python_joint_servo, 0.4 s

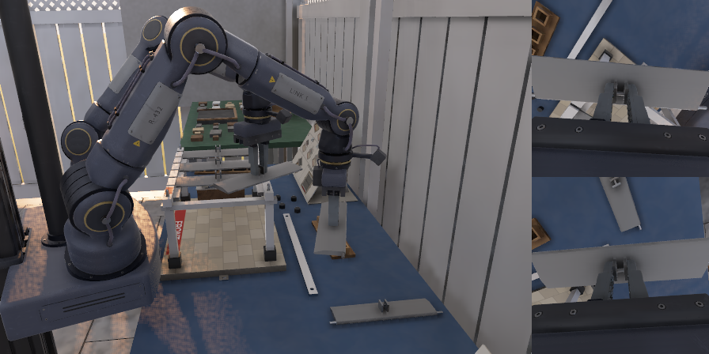R joints -7 34 -18 84 -12 60 32, 526 -283 1019, 1 0 -100, -56 -83 0, 17. L joints -26 46 25 80 -33 76 -14, 436 -80 1081, 0 0 -100, -96 -29 0, 17. Torso joints 575. Base. Camera 74 -986 1428, 36 86 -35, 92 -39 -2
right.servo_j([-0.130, 0.599, -0.309, 1.471, -0.202, 1.048, 0.567])
right.gripper.move(0.017)
left.servo_j([-0.453, 0.807, 0.435, 1.388, -0.570, 1.320, -0.238])
left.gripper.move(0.017)
torso.move(0.575)
base.move(0.000, 0.000, 0.000)

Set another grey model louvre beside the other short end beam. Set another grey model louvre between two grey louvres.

right.servo_j([-0.307, 0.463, -0.144, 1.621, -0.308, 1.140, 0.270])
right.gripper.move(0.000)
left.servo_j([-0.189, 0.553, 0.495, 1.578, -0.551, 1.341, -0.681])
left.gripper.move(0.000)
